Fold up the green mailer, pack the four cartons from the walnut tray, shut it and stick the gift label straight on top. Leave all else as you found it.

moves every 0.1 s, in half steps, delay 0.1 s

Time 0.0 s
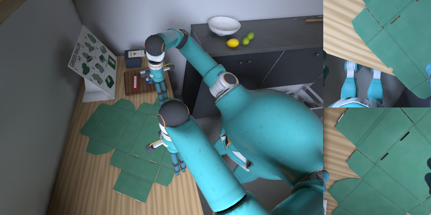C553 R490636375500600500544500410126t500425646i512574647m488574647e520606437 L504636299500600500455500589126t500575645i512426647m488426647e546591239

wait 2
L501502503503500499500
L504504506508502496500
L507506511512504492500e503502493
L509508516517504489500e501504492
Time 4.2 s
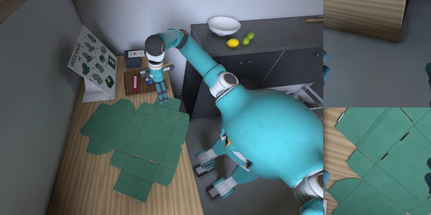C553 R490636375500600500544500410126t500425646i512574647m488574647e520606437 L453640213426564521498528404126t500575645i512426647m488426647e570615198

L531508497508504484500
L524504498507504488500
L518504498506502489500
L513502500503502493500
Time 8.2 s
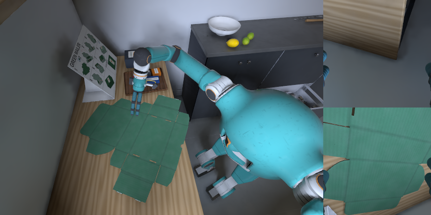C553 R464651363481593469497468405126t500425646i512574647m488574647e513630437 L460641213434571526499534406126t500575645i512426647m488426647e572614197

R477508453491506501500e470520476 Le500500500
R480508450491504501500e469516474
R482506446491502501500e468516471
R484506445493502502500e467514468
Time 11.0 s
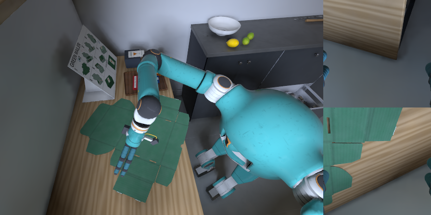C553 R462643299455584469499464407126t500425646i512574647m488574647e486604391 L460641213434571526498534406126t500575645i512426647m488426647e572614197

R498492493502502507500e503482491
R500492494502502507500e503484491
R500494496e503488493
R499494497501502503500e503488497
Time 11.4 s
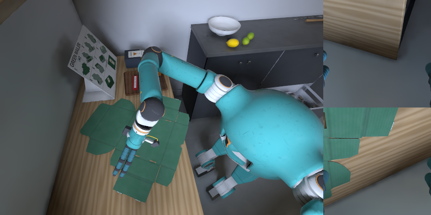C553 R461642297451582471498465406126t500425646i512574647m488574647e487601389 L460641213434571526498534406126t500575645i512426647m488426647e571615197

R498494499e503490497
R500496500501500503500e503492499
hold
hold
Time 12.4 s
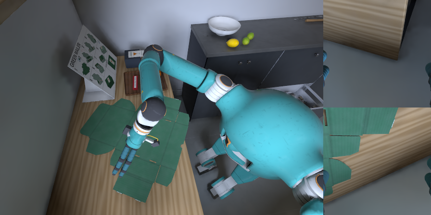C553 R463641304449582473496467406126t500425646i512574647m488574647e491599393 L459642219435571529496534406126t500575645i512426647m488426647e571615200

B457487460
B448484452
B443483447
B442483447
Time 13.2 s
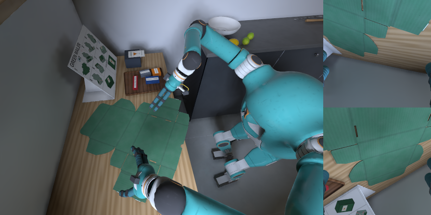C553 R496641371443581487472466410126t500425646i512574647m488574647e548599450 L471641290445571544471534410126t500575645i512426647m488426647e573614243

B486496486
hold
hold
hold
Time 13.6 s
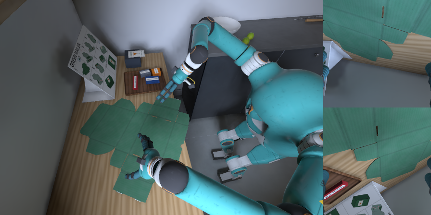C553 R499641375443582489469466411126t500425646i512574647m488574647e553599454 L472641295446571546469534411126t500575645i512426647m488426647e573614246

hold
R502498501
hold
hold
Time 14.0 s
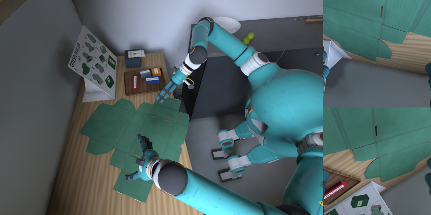C553 R499641375443582489469466411126t500425646i512574647m488574647e553599454 L472641296446571546469534411126t500575645i512426647m488426647e573615246

hold
R497500501t500501500i500499500m500499500 L497500501t500499500i500501500m500501500
R486506503t500509500i500491500m500491500 L488506504t500491500i500509500m500509500
R474512507t500512500i500488500m500488500 L476512508t500488500i500512500m500512500
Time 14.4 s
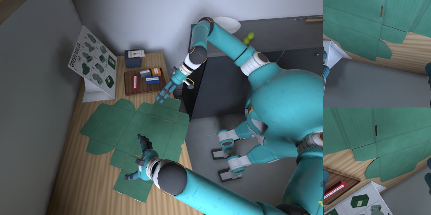C553 R498641376443582489469466411126t500428646i512571647m488571647e553599454 L471641296446571546469534411126t500573646i512429647m488429647e572615247

R469518510i500492500m500492500 L467518509i500508500m500508500
R467522509t500505501i500497501m500497501 L467522509t500495501i500503501m500503501
R466528511t500498500i500498500m500498500 L467526509t500502500i500502500m500502500
R466530511t500500499 L466530511t500500499
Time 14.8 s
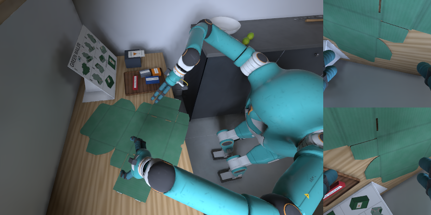C553 R491646378443582489469466411109t500436646i512563648m488563648e552602454 L464646298446571546469534411110t500564646i512437647m488437647e567618254

R466534511t500501499i500498499m500498499 L466534511t500498499
R466538511t500509501i500495501m500495501 L466538511t500492501i500504501m500504501
R466540511t500501500i500500499m500500499 L466540511t500482502i500513501m500513501
R466542511t500508501i500495501m500495501 L465542513t500497501i500502500m500502500
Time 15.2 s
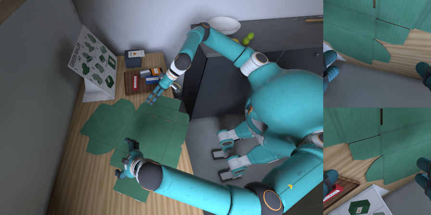C553 R483655381443582489469466411101t500440646i512559647m488559647e550607454 L456655301446571546469534411090t500553647i512446648m488446648e561623262

R464548512t500497499i500502499m500502499e494520500 L464548512t500493500i500506500m500506500
R466552511e493520497 L466552511t500510499i500493499m500493499
R480534508e496510499 L478534507500498500500t500508499i500494499m500494499
L492512504
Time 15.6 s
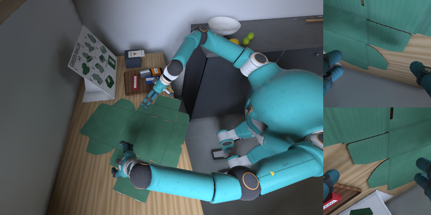C553 R477664383443582489469466411105t500438645i512560647m488560647e549611453 L450664303446571546469534411102t500560646i512441647m488441647e556627274

R500498500 Lt500503499
hold
R500504500 L501504498
R505522498 L503522497
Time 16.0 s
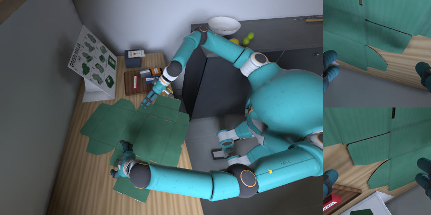C553 R477664383443582489469466411105t500438645i512560647m488560647e549610454 L450664303446571545470534411104t500561646i512440647m488440647e556628274

R510536495 L508540495
R510534495 L505540498
R505524498 L499530502
R500514500 L496520505
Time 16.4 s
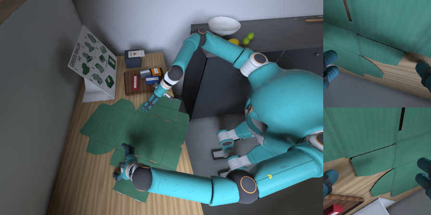C553 R479670382443581489469466411105t500438645i512560647m488560647e548613454 L451670302445570545470533411104t500561646i512440647m488440647e557631271

R497510501 L496522505t500501500
R496508500 L499518504
L503516503503502497500
R496508500498500499500 L504516501t500502500
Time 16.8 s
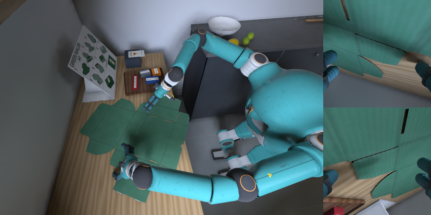C553 R479671382443582489469467411105t500438645i512560647m488560647e548614453 L450670302444570544470532410104t500561645i512440647m488440647e557632271

hold
R496508500
hold
R498508499 Lt500502500
R507508498496498499500 L509516499503502493500
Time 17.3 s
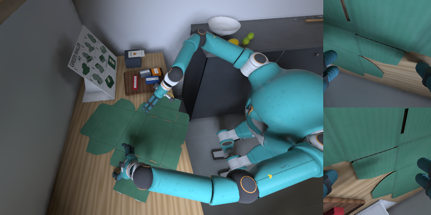C553 R479671382443582489469467411106t500438645i512560647m488560647e548614453 L451670302444570544469532411105t500561645i512440647m488440647e557632271

R515508495498496495500t500501501 L519516494502502490500
R517508494496494494500 L529516490502500488500
R514508492496492494500 L538516484500494487500
R510508495496486492500t500499500 L552516481500490483500
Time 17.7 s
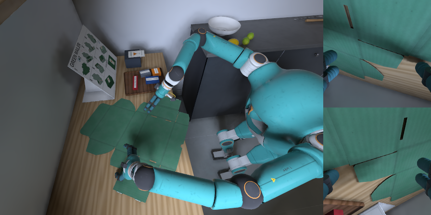C553 R482671381446583486472467410104t500439646i512560647m488560647e549613455 L455670301447573543470532410104t500561646i512440647m488440647e560631264

R510508495496480492500 L565516479501486481500
R513508494495476492500 L579516478499482478500t500504500
R514508492495474490500t500498500 L587516477500480477500t500504499e549472431
R515508495495474490500 L592516481501480475500e545468442
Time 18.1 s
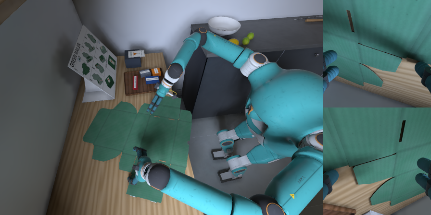C553 R484671380454586477486467407105t500438646i512560647m488560647e550614457 L470670297451579536484532407104t500561646i512440647m488440647e569625249

R515508495495472490500 L593518486501480475500t500505499e547470449
R515508495497472490500 L595516491503480475500
R515508495498474489500 L596516493505480476500
R514508497498476489500t500501500 L587518496505482476500
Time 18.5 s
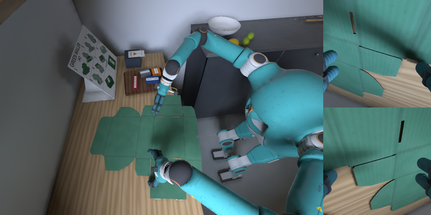C553 R487671379465588468503467406107t500437646i512560647m488560647e551614458 L490670295457585529501533406105t500562645i512440647m488440647e579619239

R511508498497478490500 L573518499504484478500
R507508498498484493500t500502500 L552518502504488482500
R505508498498490495500 L533518502505492487500
Rt500502500 L517518500505494491500
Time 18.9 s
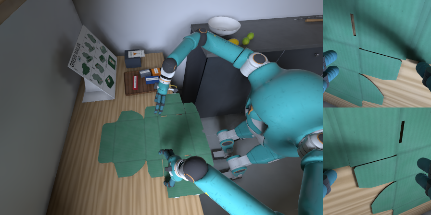C553 R489671378473590465513467407107t500436645i512560647m488560647e551615458 L500670295463589526511533406105t500562645i512440647m488440647e583617236

Rt500503500
hold
Rt500504501 L504518500
hold
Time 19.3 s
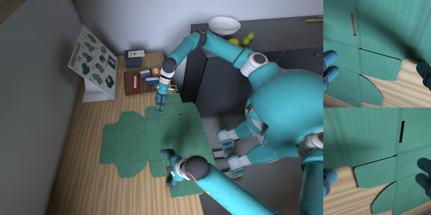C553 R489671379473590464514467407106t500437645i512560647m488560647e551615458 L501670295463589526513532406106t500563645i512440647m488440647e583617236

R501506498 L503516499
R501498498e501506503 L503508499e502508494
R501482498498498499500t500503501e500510506 L503494499e503512493
R499464497t500501501e500504504 L501474498504500500500e503510497
R500450500497500501500t500499500e499500502 L500450500t500501500e503504499
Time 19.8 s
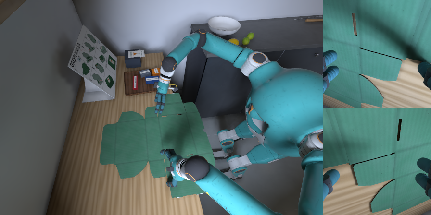C553 R489665378474589463514466407103t500440646i512560647m488560647e551616459 L502666295464589527513534407108t500565645i512440647m488440647e583618236

R502468501t500498500e500502500 L500468500t500498500e499502502
R500470500e501492498 L500470500t500497501e501490503
R498458499e501480496 L498460499e503478503
R500458500e501478496 L499458502499500502500t500498500e502478505
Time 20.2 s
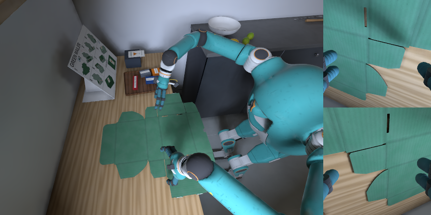C553 R489658378474589463514465407105t500439646i512560647m488560647e551614459 L501659295464589528513534407106t500563646i512440647m488440647e583616236

R500460500e502478494 L500458500e502478505
R497456501501500503500e504474495 L500456500e502474505
R500460500e504476495 L500462500e502474507
R502462501e505478493 L500462500e502476507
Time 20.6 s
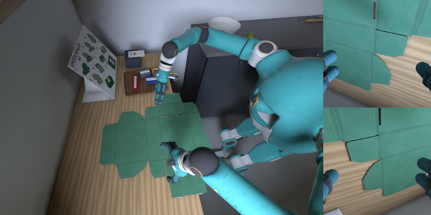C553 R489649378473589463515466407105t500438646i512560647m488560647e552609457 L502650295464589527513534407105t500562645i512440647m488440647e584610237

R500462500e505474491 L500460500e504474508
R500464500e505474491 L500462500e505476510
R500464500e507478488 L499464502e504480512
R500472500e509484486 L500474500e505482515
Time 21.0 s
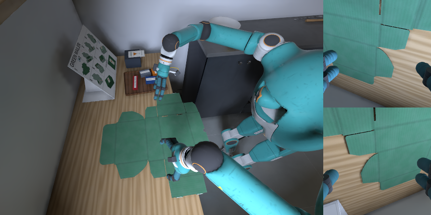C553 R489639378473589463515466407105t500438646i512560647m488560647e553604456 L501640295463589527513534407105t500562645i512440647m488440647e584605240

R500490500501500498500e509492486 L500490500501500498500e507492515
R501506498500500496500e504508489 L500506500e502508511
R500512500e500514494 Le499514504
L500504500
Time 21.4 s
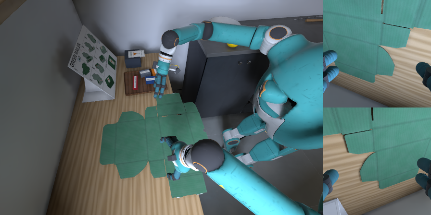C553 R490641378475590463514466407105t500438646i512560647m488560647e554604453 L502641295465589528513534407105t500562645i512440647m488440647e585606242

hold
L500494500500498500500
R510498497502500501500t500505499i500495500m500495500 L503506510498500495500t500495500i500505500m500505500
R549504488507502505500t500512499i500488500m500488500 L519536547491504479500t500488500i500511500m500511500
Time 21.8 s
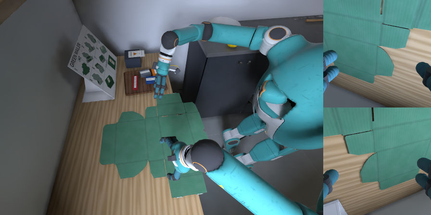C553 R490640378475590463514466407103t500439646i512560647m488560647e554604454 L502641295466590527514533407103t500561645i512440647m488440647e584606243

R590512482511502506500t500511500i500488500m500488500 L533564583484506464500i500511500m500511500
R606520480512502507500t500508500i500488500m500488500 L535572596478508456500t500492500i500504500m500504500
R601524480512500507500t500505500i500488500m500488500 L528568585476508455500t500496500i500504500m500504500
R599532479512500507500t500504500i500489500m500489500 L520564572478508456500t500501501i500505500m500505500
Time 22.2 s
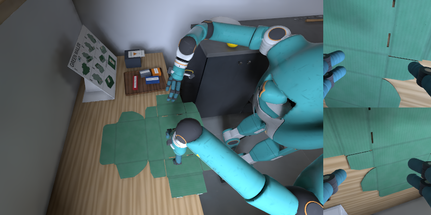C553 R513645374468591473515476404075t500451645i512543647m488543647e557605458 L510658315500599512516512402082t500550645i512450647m488450647e571608261

R596536478512502507500t500505500i500495500m500495500 L514558559480508461500t500503500i500503500m500503500
R594540477513502505500t500508500i500496500m500496500 L512552549488504476500t500501500i500501500m500501500
R589542478511500504500t500499500i500499500m500499500 L509546540t500490500i500508500m500508500
R585544478512500507500t500505500i500492500m500492500 L506542530t500497500i500499500m500499500
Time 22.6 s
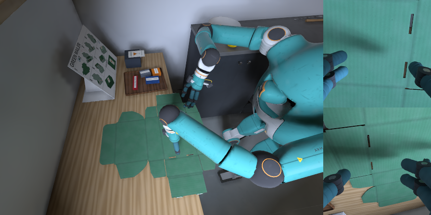C553 R530652370464591480514485402065t500457646i512539647m488539647e556609455 L512668324515599505515502401079t500550646i512454647m488454647e565611279

R582548479512502507500i500499500m500499500 L502536522t500493500i500505500m500505500
R580550479512502509500t500509499i500495499m500495499 L500520511t500503500i500496500m500496500
R580556479511500511500t500518497i500490498m500490498
R579564476510500514500t500501500i500502500m500502500
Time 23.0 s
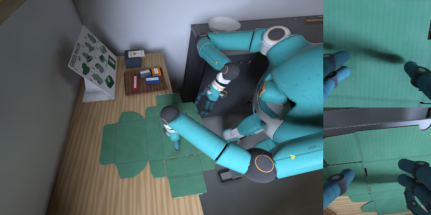C553 R548663365458590489514494401051t500465645i512533646m488533646e552618444 L513672327515599505515503401076t500547646i512454647m488454647e565614281

R574574479506502517500e492550424
R549586484502502522500e498540437
R519590490502500524500e508544460
R489580496500500523500
